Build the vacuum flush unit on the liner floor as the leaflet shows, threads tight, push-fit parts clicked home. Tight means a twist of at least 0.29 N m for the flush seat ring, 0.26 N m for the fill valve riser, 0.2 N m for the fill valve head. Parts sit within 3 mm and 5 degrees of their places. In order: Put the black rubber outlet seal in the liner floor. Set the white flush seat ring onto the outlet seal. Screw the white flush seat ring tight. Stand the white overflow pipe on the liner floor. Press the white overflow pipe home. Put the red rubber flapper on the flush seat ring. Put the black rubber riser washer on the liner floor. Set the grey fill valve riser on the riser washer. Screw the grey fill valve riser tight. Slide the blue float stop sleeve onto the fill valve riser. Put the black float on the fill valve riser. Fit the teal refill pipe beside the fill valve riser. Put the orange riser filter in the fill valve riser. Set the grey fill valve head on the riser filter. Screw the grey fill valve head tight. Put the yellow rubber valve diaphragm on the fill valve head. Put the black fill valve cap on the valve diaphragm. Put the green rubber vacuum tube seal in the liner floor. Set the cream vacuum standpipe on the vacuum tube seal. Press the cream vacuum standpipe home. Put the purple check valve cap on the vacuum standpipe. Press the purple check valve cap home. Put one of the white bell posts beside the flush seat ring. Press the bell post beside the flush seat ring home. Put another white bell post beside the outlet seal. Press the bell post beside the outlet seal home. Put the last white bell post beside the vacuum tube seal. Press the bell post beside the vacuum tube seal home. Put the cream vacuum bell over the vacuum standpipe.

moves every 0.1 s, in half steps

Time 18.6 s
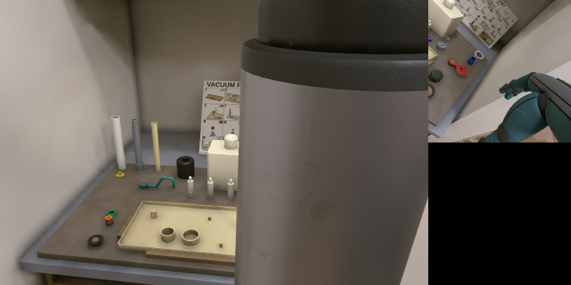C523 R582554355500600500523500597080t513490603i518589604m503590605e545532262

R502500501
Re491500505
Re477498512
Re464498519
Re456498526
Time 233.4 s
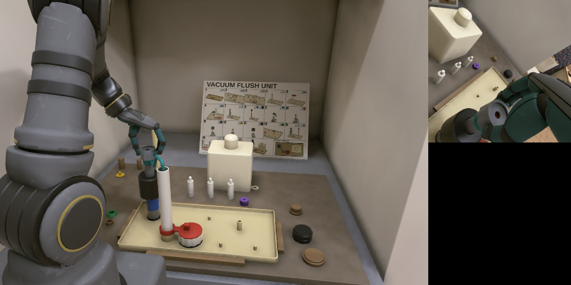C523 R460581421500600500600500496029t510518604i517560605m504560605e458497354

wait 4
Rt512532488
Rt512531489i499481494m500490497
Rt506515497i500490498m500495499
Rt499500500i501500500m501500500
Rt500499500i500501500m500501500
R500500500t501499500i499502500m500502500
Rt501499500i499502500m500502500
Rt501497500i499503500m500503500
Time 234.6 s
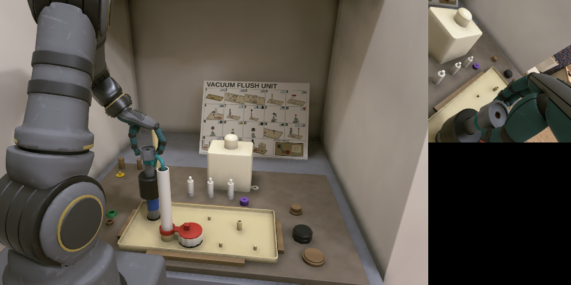C523 R460581421500600500600500496035t510515604i517563605m504563605e458497354

Rt502494500i500506500m500506500
Rt502496500i500504500m500504500
R502482501t502498500i501501500m500501500
R502452501t501502500
R499432502500480500500t501508500i500494500m500494500
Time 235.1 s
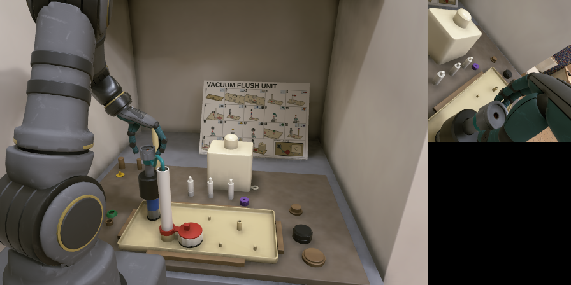C523 R460579421500600500600500495043t512511604i518567605m504567605e457497354

R493428502500450500500t501512500i500489500m500489500
R483436504500420500500t501505500i500497500m500498500
R474444510500400500500t501515497i500490498m500495499
R466452516500390500500t500502500i500496500m499496500
R461462525500386500500t499502500
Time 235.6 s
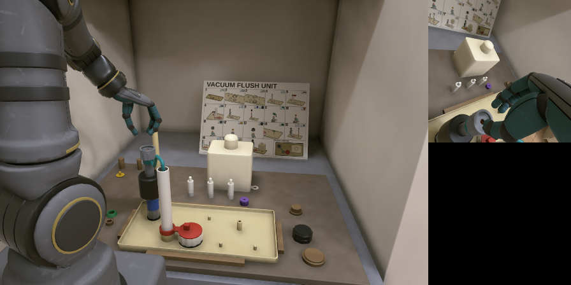C523 R456567422499600500592501540018t513526603i518555605m504558605e451492338

R455472536501384498500t500504499i500497499m500498499
R452484543501384498500t501518494i500488496m500494497
R447498552501384498500t500501500i500497500m500498500
R443512560503384500500t501505499i500495499m500497500
R441528568502386501500t499489503i500507502m500502502
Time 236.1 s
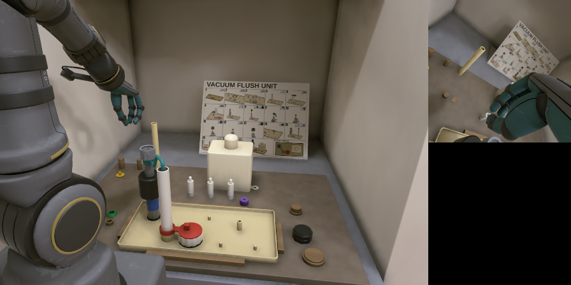C523 R447564430500600499540501592006t513532602i518549604m503553604e448491332

R441542578502386501500
R439560590502386501500
R436578600502384501500m500501500e599554644
R435598610503388503500e616588668
R435612617503392503500
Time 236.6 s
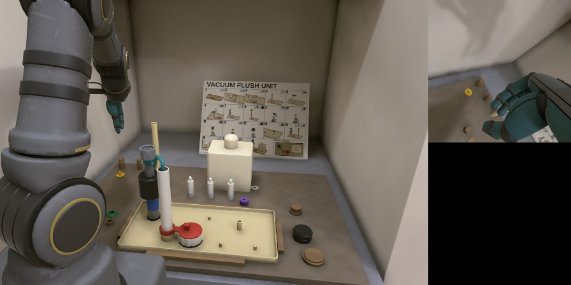C523 R436574444501600498474502597018t512524604i518555605m503555605e461497353

R439624621502400504500
R442634621502410504500
R450646617500432503500
R457654612502456501500
R468652598
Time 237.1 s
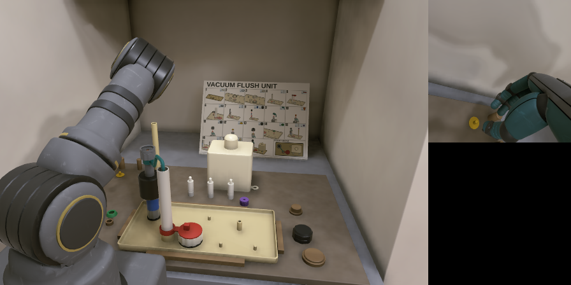C523 R424598469500600500423500564019t512524604i518555605m503555605e470528383

R476638579
R485606553
R491568529
hold
R500514503
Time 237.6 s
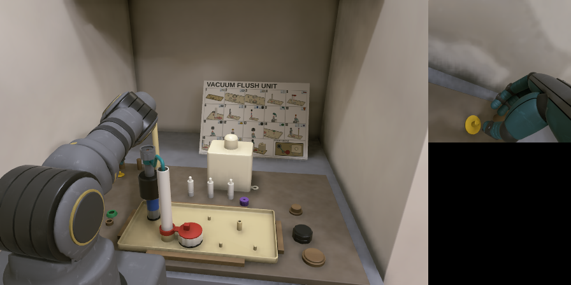C523 R421617480500600500421500561019t512523604i518555605m503555605e459551392

hold
hold
hold
hold
R501516496
R502534494
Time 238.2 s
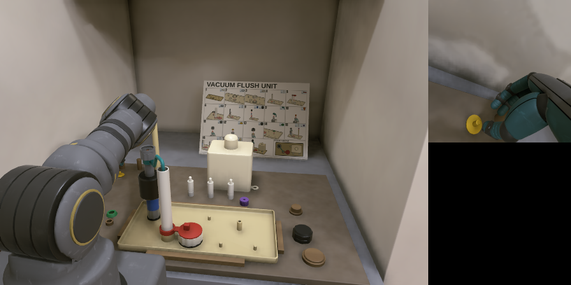C523 R421618480500600500421500561019t512523604i518555605m503555605e459551392

R502550494
R501554496t500502500i500498500m500497500
R500540497t500504500i500496500m500495500
Rt500504500i500495500m500495500
Rt500504500i500495500m500495500
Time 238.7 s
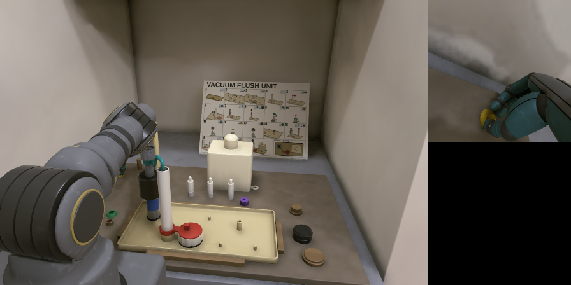C523 R421626479500600500421500561012t513527604i518552605m503551605e459556392

Rt500504500i500495500m500495500
Rt500504500i500495500m500495500
Rt500504500i500495500m500495500
Rt500504500i500495500m500495500
Rt500501499i500499499m500499499
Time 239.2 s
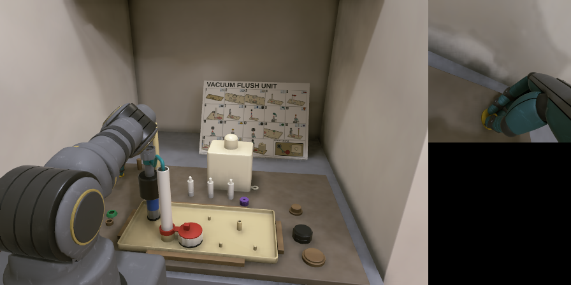C523 R421627479500600500421500561001t513531605i518545606m503545606e459556392

Rt500505498i500497498m500499498
R503498500i500498498
R502486501i500498499m501497499
R501470498
R506444487500510500500
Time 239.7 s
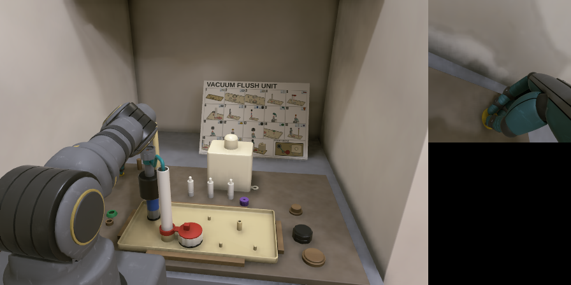C523 R421625479500600500421500561000t513532604i518544605m504545605e459555392

R513420472500522500500m500497499
R523388449500534500500
R532362430499544502500
R538346412497548500500
R542340402497550500500t501505499i499497500
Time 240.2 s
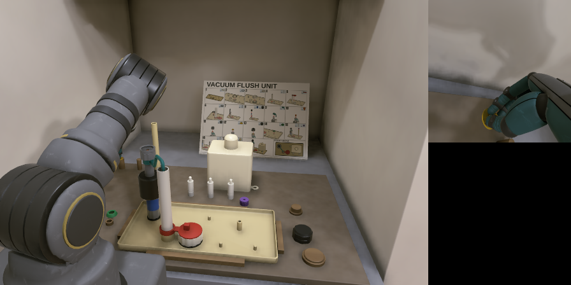C523 R424605471500600501435499576000t513532604i518544605m503544606e467528384

R544340396497550500500
R549344393497548500500
R560352386497546500500t500505499
R571366379498540499500
R588388371498530499500
